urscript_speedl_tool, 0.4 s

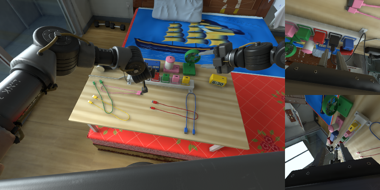R 278 440 481, -49 62 61, 32 78 -54, 47. L 18 571 531, 12 71 69, -99 1 17, 25. Base. Head -5 57. Camera 1447, 0 84 55, 100 0 0

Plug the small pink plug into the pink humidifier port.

speedl(in_tool([0.000, 0.000, 0.000, 0.00, 0.00, 0.00]), a=5) # right
rq_move(145) # right
speedl(in_tool([-0.017, 0.001, -0.053, 0.00, 0.00, 0.00]), a=5) # left
rq_move(196) # left
set_base([0.000, 0.000, 0.000])
set_head([0.00, 0.00])
